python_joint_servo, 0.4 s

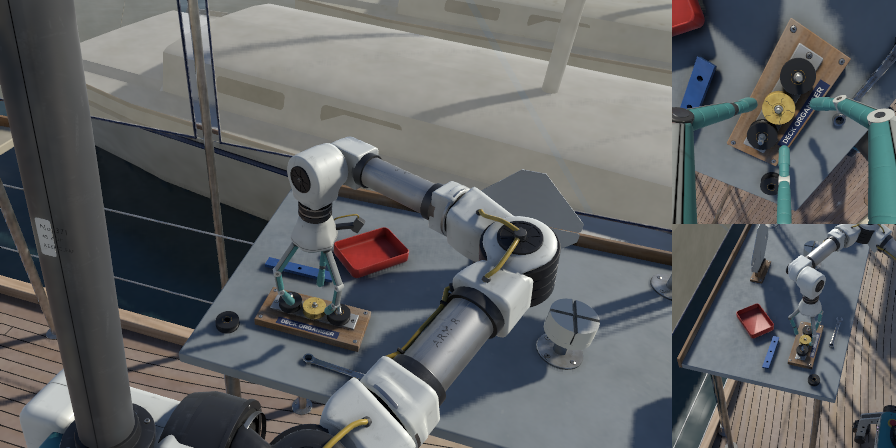R joints 115 33 -101 96 -76 87 62, 530 -57 73, 0 0 -100, -100 1 0, 73, tips 0 -44 200, 37 21 200, -37 22 200. Torso joints 245. Camera -216 -291 855, 77 20 -61, 28 -96 4
arm.servo_j([2.010, 0.570, -1.765, 1.675, -1.321, 1.519, 1.088])
arm.gripper.move(0.073)
arm.move_thumb(0.000, -0.044, 0.200)
arm.move_index(0.037, 0.021, 0.200)
arm.move_middle(-0.037, 0.022, 0.200)
torso.move(0.245)

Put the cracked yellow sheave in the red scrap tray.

arm.servo_j([1.971, 0.570, -1.794, 1.689, -1.359, 1.469, 1.097])
arm.gripper.move(0.074)
